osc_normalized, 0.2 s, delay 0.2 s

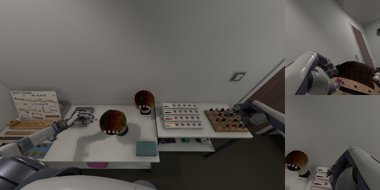R 440 -284 521, 18 62 -76, 96 5 26, 0, tips 21 44 81, 18 48 125, 6 44 75, -10 40 66, -22 39 59. L 388 435 292, 35 -84 -42, -49 22 -84, 15, tips 15 -31 124, 24 -61 126, 6 -61 126, -10 -40 65, -21 -39 60. Base. Head 13 44. Camera 130 19 858, 70 17 -70, 23 -97 0

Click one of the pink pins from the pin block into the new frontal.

[0.000, 0.000, 0.000, 0.000, 0.000, 0.000, 1.00, 0.000, 0.000, 0.000, 0.000, 0.000, 0.000, 0.000, 0.000, 0.000, 0.000, 0.000, 0.000, 0.000, 0.000, 0.000, 0.005, -0.023, -0.013, 0.000, 0.000, 0.000, 1.00, 0.000, -0.021, 0.000, 0.000, 0.028, 0.000, 0.000, 0.029, 0.000, 0.000, 0.000, 0.000, 0.000, 0.000, 0.000, 0.000, 0.000, 0.000, 0.000, 0.000]
